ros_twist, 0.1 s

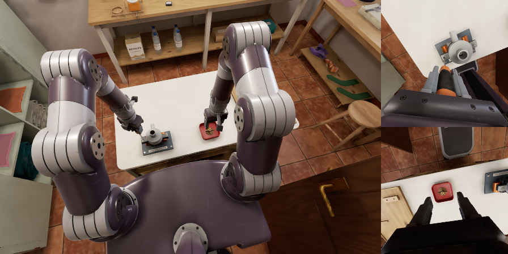R 363 -216 226, 0 0 -100, 0 100 0, 60. L 424 152 222, 1 0 -100, -57 -82 0, 30. Base. Head -13 63. Camera 5 -15 973, 44 -11 -89, -23 -97 0

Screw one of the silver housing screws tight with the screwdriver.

right_twist: {linear: {x: 0.000, y: 0.000, z: 0.000}, angular: {x: 0.00, y: 0.00, z: 0.00}}
right_gripper: {position: 0.060}
left_twist: {linear: {x: -0.006, y: -0.003, z: -0.019}, angular: {x: -0.03, y: -0.02, z: -2.22}}
left_gripper: {position: 0.000}
cmd_vel: {linear: {x: 0.000, y: 0.000}, angular: {z: 0.00}}
head: {pan: 0.00, tilt: 0.00}
